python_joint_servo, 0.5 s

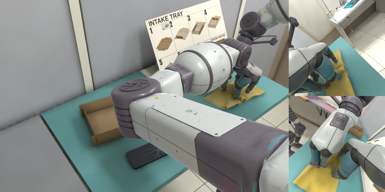R joints -40 121 24 97 -26 42 86, 587 -387 29, -11 0 -99, 14 99 -2, 33, tips 21 21 153, 22 95 155, 9 54 93. L joints 93 0 -94 89 70 -49 -10, 525 -379 28, 9 -1 -100, 14 99 0, 28, tips 21 -25 154, 22 -91 155, 9 -54 93. Torso joints 467. Base. Camera 164 459 710, 58 -50 -65, -66 -75 -1
right.servo_j([-0.701, 2.109, 0.423, 1.699, -0.452, 0.725, 1.508])
right.gripper.move(0.033)
right.move_thumb(0.021, 0.021, 0.153)
right.move_index(0.022, 0.095, 0.155)
right.move_middle(0.009, 0.054, 0.093)
left.servo_j([1.630, -0.002, -1.639, 1.546, 1.216, -0.848, -0.173])
left.gripper.move(0.028)
left.move_thumb(0.021, -0.025, 0.154)
left.move_index(0.022, -0.091, 0.155)
left.move_middle(0.009, -0.054, 0.093)
torso.move(0.467)
base.move(0.000, 0.000, 0.000)

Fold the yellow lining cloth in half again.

right.servo_j([-0.740, 2.117, 0.440, 1.679, -0.439, 0.717, 1.486])
right.move_index(0.021, 0.095, 0.155)
left.servo_j([1.614, -0.006, -1.647, 1.527, 1.210, -0.837, -0.187])
left.move_thumb(0.021, -0.024, 0.154)
left.move_middle(0.008, -0.055, 0.093)
